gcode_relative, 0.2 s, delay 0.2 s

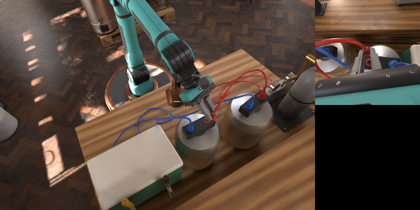R 797 -6 314, 68 14 -72, 21 -98 1, 16. Camera 1039 -292 893, -53 22 -82, 50 86 -10

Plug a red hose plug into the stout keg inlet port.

G91 G1 X-10.3 Y0.3 Z-6.5 A0.4 B-0.1 C-0.1 S0.0
